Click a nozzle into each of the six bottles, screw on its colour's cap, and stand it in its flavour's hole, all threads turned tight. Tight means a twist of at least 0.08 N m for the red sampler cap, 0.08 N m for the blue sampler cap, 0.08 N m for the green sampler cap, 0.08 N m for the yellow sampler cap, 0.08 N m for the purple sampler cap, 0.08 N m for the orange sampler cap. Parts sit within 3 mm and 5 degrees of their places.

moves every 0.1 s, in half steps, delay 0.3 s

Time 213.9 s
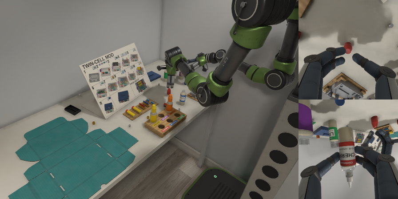C534 R556650562410542490510498401025t500477645i512520646m488518646e656620478 L532667532500600500507500600019t500520643i512484645m488483645e563617435

L500540497
L501532499
L501522499
L501510499
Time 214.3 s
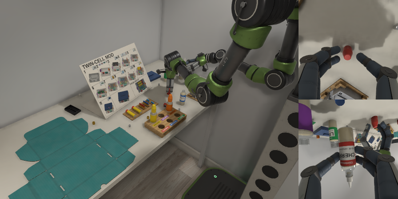C534 R556650562410542490510498401025t500477645i512520646m488518646e656620478 L531673533500600500507500600033t500526645i512476647m488476647e563617435

hold
hold
Lt500498500i500503500m500503500
L500498497500502500500t500489500i500511500m500511500
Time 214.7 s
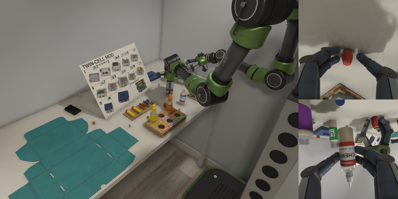C534 R556650562410542490510498401025t500477645i512520646m488518646e656620478 L532677533500600500507500600033t500526645i512475647m488475647e563617435

Lt500497499i500503499m500503499
L500498497500504500500t500490497i500508498m500508498
L501498499500502500500t500495500i500505500m500505500
L501500499500500500500t500498501i500504501m500503501
Lt500502501i500499500m500499500
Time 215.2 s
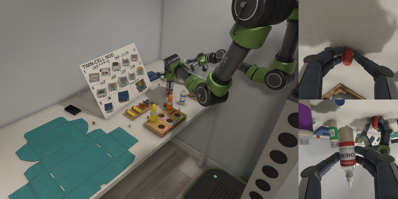C534 R556650562410542490510498401025t500477645i512520646m488518646e656620478 L532677533500600500507500600021t500520645i512481646m488481646e563617435

R500496500503502500500 L501496499501500501500t500493496i500505497m500506497
R501482504504510502500 L500478500501502501500t500484493i500511495m500511495
R502466511507520505500 L500454503t500482491i500514494m500514494
R502456514508528509500 L502440509503500500500t500484493i500513495
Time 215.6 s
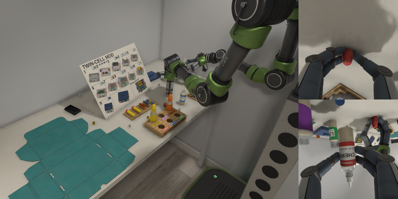C534 R556650562410542490510498401025t500477645i512520646m488518646e656620478 L532677533500600500508500600017t500518645i512484646m488484646e563617435

R503454516509534510500 L505438514504500502500t500484493i500514495m500515495
R504456513509534510500 L506440519504500502500
R502458511511534512500 L506442519504500502500
R501460513511534512500 L506442522504500502500
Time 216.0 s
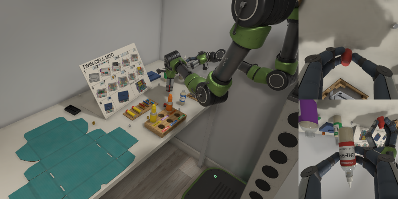C534 R557646564409540501500502400025t500477645i512520646m488518646e658620477 L532671534500600501508499600012t500514643i512485645m488484646e563617435

R499462514511536512500 L506442522506498500500
R499464517512536511500 L506440524507498502500
R500466518512538511500 L507440526507498502500
R502466520514538512500 L510440526507500502500
